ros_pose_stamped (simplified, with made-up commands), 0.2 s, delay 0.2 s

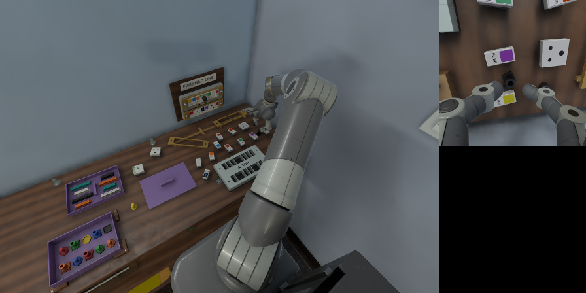R 548 -512 77, 15 -1 -99, 98 -12 15, 27, tips 0 -26 176, 30 124 157, 0 24 178, -30 125 157. Base. Camera 4 113 843, 54 -36 -76, -55 -83 0
pose: {position: {x: 0.5478, y: -0.5117, z: 0.0770}, orientation: {x: 0.747, y: 0.660, z: 0.052, w: 0.055}}
gripper: {position: 0.0274}
thumb: {thumb_x: 0.0000, thumb_y: -0.0262, thumb_z: 0.1759}
index: {index_x: 0.0303, index_y: 0.1243, index_z: 0.1572}
middle: {middle_x: 0.0000, middle_y: 0.0245, middle_z: 0.1783}
ring: {ring_x: -0.0303, ring_y: 0.1248, ring_z: 0.1569}
base: {forward: 0.0000, left: 0.0000, turn_left: 0.000}

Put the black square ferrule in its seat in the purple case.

pose: {position: {x: 0.5497, y: -0.5219, z: 0.0635}, orientation: {x: 0.737, y: 0.671, z: 0.054, w: 0.058}}
gripper: {position: 0.0276}
thumb: {thumb_x: 0.0000, thumb_y: -0.0264, thumb_z: 0.1764}
index: {index_x: 0.0303, index_y: 0.1238, index_z: 0.1579}
middle: {middle_x: 0.0000, middle_y: 0.0246, middle_z: 0.1782}
ring: {ring_x: -0.0303, ring_y: 0.1248, ring_z: 0.1568}
base: {forward: 0.0001, left: 0.0000, turn_left: 0.000}
